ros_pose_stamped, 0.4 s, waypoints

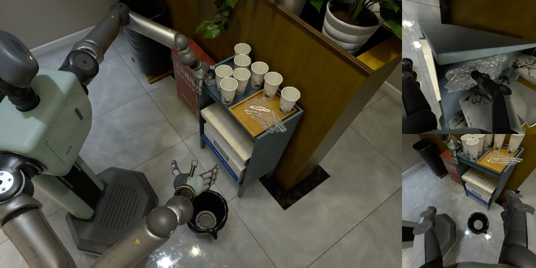R 554 -10 999, -1 81 -59, 100 -4 -7, 126, tips 0 -75 145, 23 74 147, 0 74 147, -23 74 147. L 504 626 778, 45 32 -83, 57 61 55, 95, tips 0 13 145, 23 -100 131, 0 -100 131, -23 -100 131. Camera 665 -398 1859, -12 52 -85, 98 20 -1
right_pose: {position: {x: 0.5537, y: -0.0104, z: 0.9994}, orientation: {x: -0.652, y: -0.608, z: -0.305, w: 0.334}}
right_gripper: {position: 0.1261}
right_thumb: {thumb_x: 0.0000, thumb_y: -0.0753, thumb_z: 0.1451}
right_index: {index_x: 0.0230, index_y: 0.0736, index_z: 0.1467}
right_middle: {middle_x: 0.0000, middle_y: 0.0736, middle_z: 0.1467}
right_ring: {ring_x: -0.0230, ring_y: 0.0736, ring_z: 0.1467}
left_pose: {position: {x: 0.5036, y: 0.6263, z: 0.7779}, orientation: {x: 0.364, y: 0.885, z: 0.246, w: 0.154}}
left_gripper: {position: 0.0952}
left_thumb: {thumb_x: 0.0000, thumb_y: 0.0132, thumb_z: 0.1446}
left_index: {index_x: 0.0230, index_y: -0.0997, index_z: 0.1310}
left_middle: {middle_x: 0.0000, middle_y: -0.0997, middle_z: 0.1310}
left_ring: {ring_x: -0.0230, ring_y: -0.0997, ring_z: 0.1310}

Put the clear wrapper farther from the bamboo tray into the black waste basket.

right_pose: {position: {x: 0.5538, y: -0.0101, z: 0.9994}, orientation: {x: -0.652, y: -0.608, z: -0.305, w: 0.334}}
left_pose: {position: {x: 0.4743, y: 0.5970, z: 0.7762}, orientation: {x: 0.357, y: 0.877, z: 0.276, w: 0.165}}
left_gripper: {position: 0.0826}
left_thumb: {thumb_x: 0.0000, thumb_y: -0.0002, thumb_z: 0.1360}
left_index: {index_x: 0.0230, index_y: -0.0998, index_z: 0.1309}
left_middle: {middle_x: 0.0000, middle_y: -0.0998, middle_z: 0.1309}
left_ring: {ring_x: -0.0230, ring_y: -0.0998, ring_z: 0.1309}
